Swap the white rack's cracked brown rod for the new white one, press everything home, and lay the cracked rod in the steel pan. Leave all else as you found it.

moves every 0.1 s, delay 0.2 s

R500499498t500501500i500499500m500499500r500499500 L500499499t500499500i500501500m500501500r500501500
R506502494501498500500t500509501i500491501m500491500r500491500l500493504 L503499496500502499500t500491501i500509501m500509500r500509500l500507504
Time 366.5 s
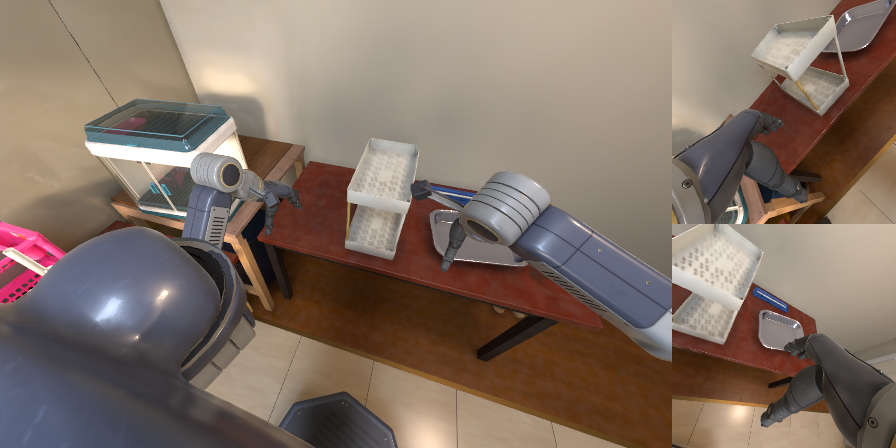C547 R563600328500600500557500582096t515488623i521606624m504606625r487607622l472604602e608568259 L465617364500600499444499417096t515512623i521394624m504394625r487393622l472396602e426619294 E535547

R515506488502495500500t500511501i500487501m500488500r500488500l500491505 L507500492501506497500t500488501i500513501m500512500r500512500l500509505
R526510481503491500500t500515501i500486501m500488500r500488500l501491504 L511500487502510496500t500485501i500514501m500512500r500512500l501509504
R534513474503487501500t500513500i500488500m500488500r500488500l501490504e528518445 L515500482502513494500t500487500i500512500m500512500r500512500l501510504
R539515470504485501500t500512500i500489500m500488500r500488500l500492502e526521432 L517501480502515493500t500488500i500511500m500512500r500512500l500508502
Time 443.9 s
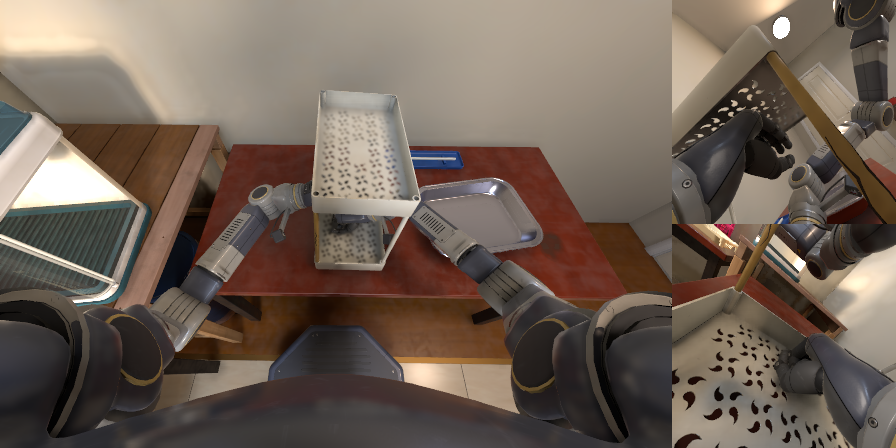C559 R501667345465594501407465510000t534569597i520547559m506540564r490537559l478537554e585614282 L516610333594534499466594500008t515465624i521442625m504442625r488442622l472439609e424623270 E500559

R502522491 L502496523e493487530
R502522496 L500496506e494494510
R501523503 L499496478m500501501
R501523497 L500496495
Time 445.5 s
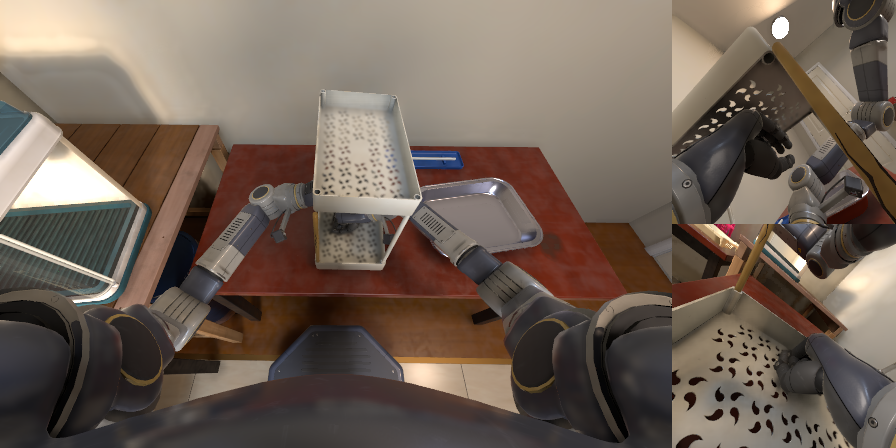C559 R501667345465593501407465510000t534569597i521547559m506540564r490537559l478537554e584614282 L517610333594534500466594500008t515465624i521442625m504442625r488442622l472439609e424623270 E500559

R501522490e499507491 L500496523
R500522497 L499497506
R500523504 L499496479e495505480
R500522497i500500499 L500496495e493497500
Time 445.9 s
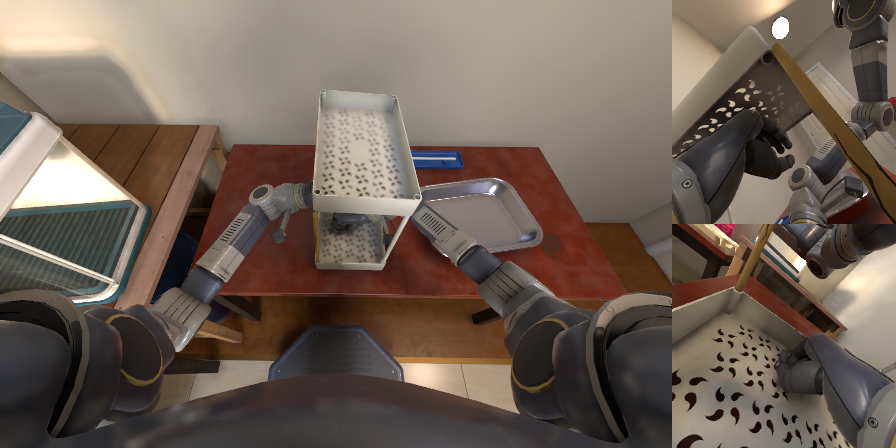C559 R501667345465594501407465510000t534569597i521548559m506540564r490537559l478537554e585613282 L517610333594534500466594500008t515465624i521442625m504442625r488442622l472439609e424623270 E500559

R501522491 L500496523e493487529
R500522497 L499497506e494495509
R500523503t497479516 L498496478e497506479
R500523497 L500496495e495498499
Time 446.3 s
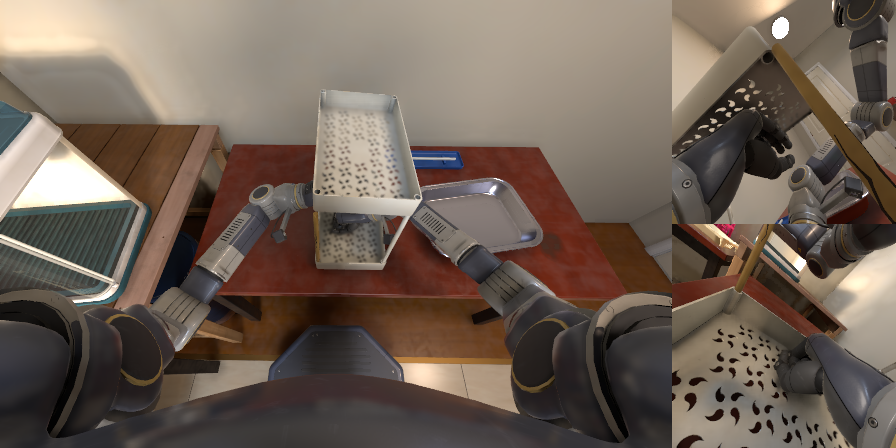C559 R502667345465593501407465510000t534569597i521547559m506540564r490537559l478537554e585613282 L517610333594534500466594500008t515465624i521442625m504442625r488442622l472439609e424623270 E500559

R500522491 L500496523e493487529
R500522497 L499497506
R499523503 L499496479
R499522497 L500496495
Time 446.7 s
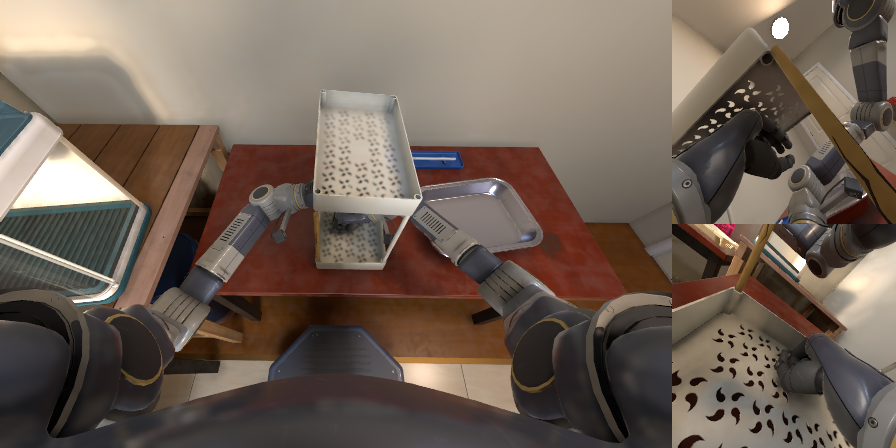C559 R502667345464593501407465510000t534569597i521547559m506540564r490537559l478537554e585613282 L517610333594534500466594500008t515465624i521442625m504442625r488442622l472439609e424623270 E500559

R500522490 L500496523
R500522496 L499497506e492494510
R499523503t498478516 L499496479m500501500e494504481
R500523497t498478516 L500496495e494498500
